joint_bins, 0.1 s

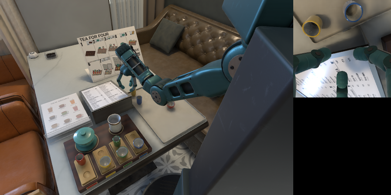R joints -50 37 74 -28 -93 -121, 442 378 123, -11 9 -99, -96 24 13, 39, tips 0 -28 152, 24 14 152, -24 14 152. Torso joints 660. Base. Camera -259 191 726, 72 8 -69, 13 -99 2

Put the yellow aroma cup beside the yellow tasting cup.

134 135 108 126 138 139 68 128 128 128 128 128 128 128 128 128 128 128 128 128
